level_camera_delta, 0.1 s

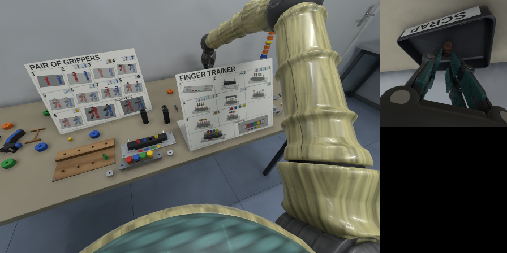R 126 461 987, 12 86 49, -97 -1 25, 19. Base. Head -17 46. Camera 512, 0 72 70, 100 0 0

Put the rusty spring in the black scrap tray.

R500500500500500500507 B500500500
